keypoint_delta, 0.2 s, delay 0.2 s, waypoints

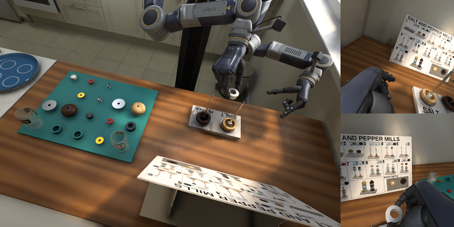R 230 405 381, 30 88 -36, -76 -1 -65, 19, tips 15 23 124, 15 70 125, 6 45 63, -11 43 56, -22 42 51. L 457 512 429, -86 50 -10, -11 0 99, 72, tips 15 12 123, 15 -106 124, 6 -44 74, -10 -40 66, -22 -39 59. Base. Camera 1463, 6 82 57, 100 -7 0

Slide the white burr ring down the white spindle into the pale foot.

R512502497488500491511500511t501511498i501490498m500499500r500500500l501499501 L499498500502503496500504505t500500500i501500500m500500500r500500500l500500501 B500500500
